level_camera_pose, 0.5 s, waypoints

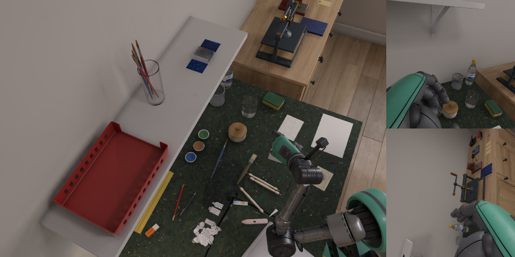R 778 827 722, -99 -7 15, 12 36 92, 96, tips 15 -12 123, 21 106 124, 4 106 125, -13 107 122, -28 104 102. L 270 1052 596, 35 71 62, 80 12 -59, 19, tips 16 -23 106, 17 -70 108, 7 -44 74, -10 -40 66, -21 -39 60. Camera 1464, -5 85 53, 100 6 0
R695707431401493515512536592096t500500500i500500500m500500500r500500500l500500500 L567763399535571562580512441019t500500500i500500500m500500500r500500500l500500500

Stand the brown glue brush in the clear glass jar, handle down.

L556803412507598520581506442019t501500500
